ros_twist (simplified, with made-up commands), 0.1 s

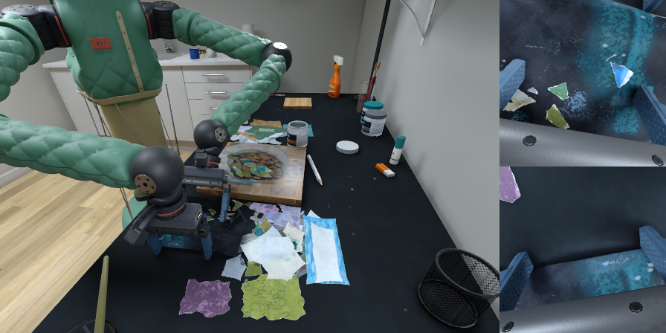R 952 -49 774, 1 -1 -100, -64 -77 0, 108. L 871 26 776, 47 -44 -76, -69 -73 0, 110. Camera 1334 -79 1201, -74 41 -53, 52 86 -5

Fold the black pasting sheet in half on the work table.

right_twist: {linear: {x: -0.015, y: 0.007, z: 0.074}, angular: {x: 0.24, y: 0.30, z: 0.03}}
right_gripper: {position: 0.108}
left_twist: {linear: {x: 0.000, y: -0.002, z: 0.000}, angular: {x: 0.00, y: 0.00, z: 0.00}}
left_gripper: {position: 0.110}
